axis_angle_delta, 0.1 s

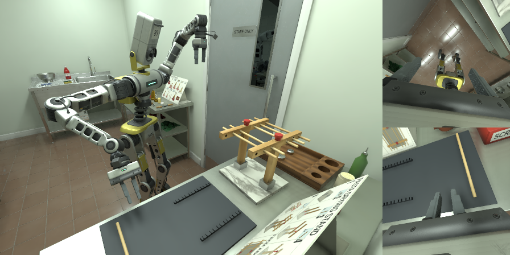R 409 -585 93, 61 -34 -72, -53 -85 -5, 23. L 380 136 501, 0 0 -100, 0 -100 0, 110. Base. Camera 783 -926 602, -36 83 -44, 92 40 0

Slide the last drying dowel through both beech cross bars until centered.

right position: -1.6 -4.6 -1.1; rotation: -0.09 0.99 -0.14 3.3
